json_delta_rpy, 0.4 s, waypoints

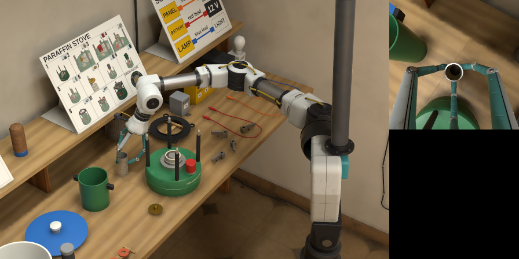R 765 -220 72, 37 12 -92, -33 -91 -25, 41, tips 0 -26 199, 22 13 199, -25 14 199. Base. Camera 250 1509 1534, 11 -80 -59, -99 -15 2

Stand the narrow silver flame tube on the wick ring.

{"arm": {"position": {"x": 0.4, "y": 0.6, "z": 28.8}, "grip": 0.15, "thumb": {"thumb_x": 0.0, "thumb_y": 10.1, "thumb_z": -2.6}, "index": {"index_x": -14.3, "index_y": -8.7, "index_z": -4.5}, "middle": {"middle_x": 14.5, "middle_y": -7.5, "middle_z": -3.8}}, "base": {"forward": 0.0, "left": -0.1, "turn_left": 0.0}}
